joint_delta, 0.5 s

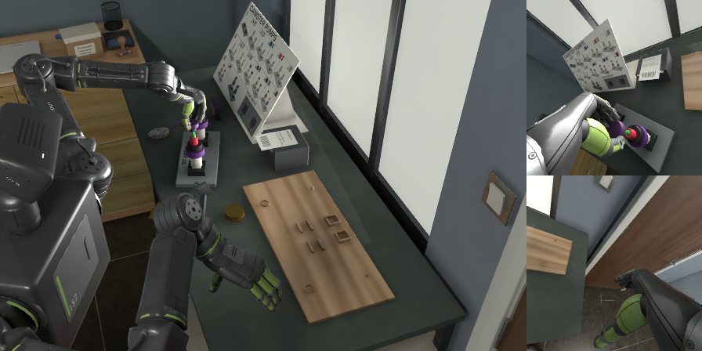R joints 106 19 -76 111 -106 103 -92, 425 -2 281, 0 0 -100, 100 0 0, 96, tips 15 -12 123, 21 106 124, 4 106 125, -13 107 122, -28 104 102. L joints 65 137 -68 123 72 -67 64, 172 626 196, -5 3 -100, -38 -92 -1, 28, tips 14 -25 124, 21 -67 126, 3 -69 126, -13 -62 122, -28 -65 109. Torso joints 421. Base. Camera 565 -705 1183, -11 75 -65, 99 15 0

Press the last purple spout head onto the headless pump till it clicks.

L495494489501485502508485t500487497i499507498m501506498r500499500l500499500 B500500500
